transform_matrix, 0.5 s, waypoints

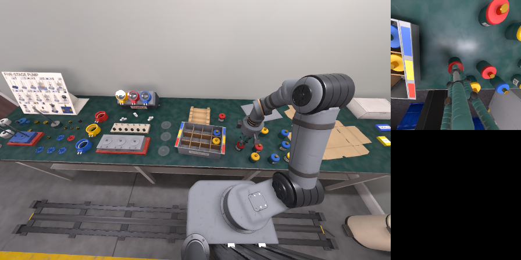R 411 -115 73, 0 0 -100, 70 -72 0, 15. Base. Head 0 54. Camera 13 169 762, 58 0 -81, 0 -100 0
matrix: 0.716 0.698 -0.004 0.411 0.698 -0.716 -0.004 -0.115 -0.006 0.000 -1.000 0.073; gripper: 0.015
base: 0.000 0.000 0.000
head: 0.000 0.950

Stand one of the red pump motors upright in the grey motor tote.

matrix: 0.716 0.698 -0.005 0.408 0.698 -0.716 -0.004 -0.104 -0.006 0.000 -1.000 0.150; gripper: 0.000
head: -0.002 0.950
